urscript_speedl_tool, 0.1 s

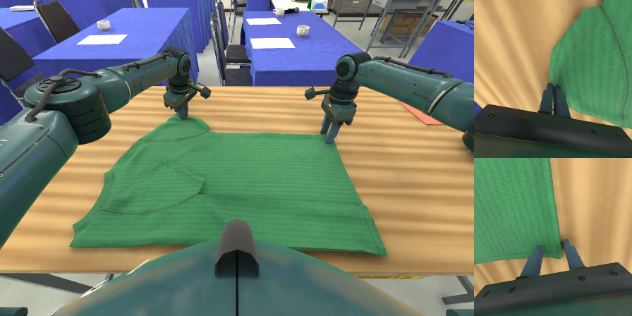R 290 408 465, 1 100 -9, -1 9 100, 40. L -192 409 575, -14 97 19, -47 10 -88, 4. Base. Head 0 48. Camera 1225, 0 74 67, 100 0 0

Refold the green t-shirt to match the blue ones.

speedl(in_tool([-0.002, 0.001, 0.012, 0.00, 0.00, 0.00]), a=5) # right
rq_move(161) # right
speedl(in_tool([0.000, 0.000, 0.000, 0.00, 0.00, 0.00]), a=5) # left
rq_move(241) # left
set_base([0.000, 0.000, 0.00])
set_head([0.00, 0.00])
